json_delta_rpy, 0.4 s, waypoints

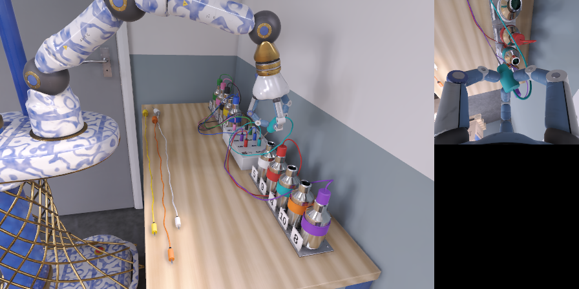R 657 -258 262, 24 -4 -97, 79 -57 22, 26, tips 0 -21 132, 20 10 132, -18 9 131. Base. Camera 319 -874 559, 25 85 -47, 97 -25 6

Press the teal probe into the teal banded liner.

{"arm": {"position": {"x": 40.2, "y": -33.0, "z": -10.4}, "rotation": {"roll": -16.7, "pitch": -9.2, "yaw": 15.8}, "grip": 0.08, "thumb": {"thumb_x": 0.0, "thumb_y": 5.2, "thumb_z": -3.6}, "index": {"index_x": -11.2, "index_y": -4.9, "index_z": -6.2}, "middle": {"middle_x": 9.5, "middle_y": -3.2, "middle_z": -4.7}}, "base": {"forward": 0.0, "left": 0.1, "turn_left": 0.0}}
